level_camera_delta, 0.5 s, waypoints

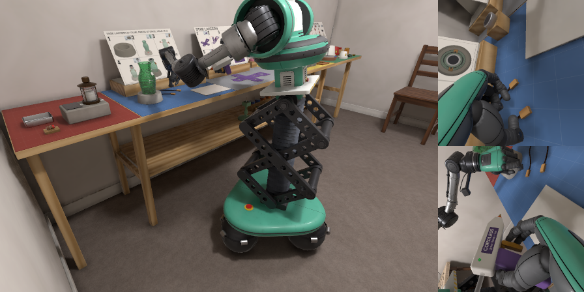R 33 262 1433, 30 3 -95, -85 46 -25, 49, tips 16 16 125, 24 80 125, 6 80 125, -10 42 57, -22 41 52. L -256 351 1319, -25 97 7, -28 0 -96, 15, tips 17 -26 106, 17 -68 107, 6 -44 74, -10 -40 66, -22 -39 60. Base. Camera 1151, 0 49 87, 100 0 0

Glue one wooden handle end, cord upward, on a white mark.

R500500500500500500485t500506499i499496499m500496499r500500500l500500500 L491542505501502501501t500499499i500500500m500500500r500500500l500500500
